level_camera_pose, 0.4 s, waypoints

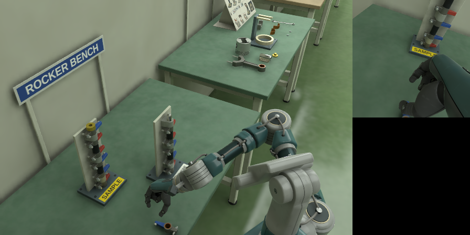R -75 955 695, -24 93 -26, -79 -4 61, 24, tips 15 20 125, 15 74 125, 7 43 74, -10 40 66, -22 39 59. Base. Camera 1825, 0 63 78, 100 0 0
R481739424476593474421496561024t500500500i500500500m500500500r500500500l500500500 B500500500

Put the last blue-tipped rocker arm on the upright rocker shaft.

R485741427486591461402494521024l500500499
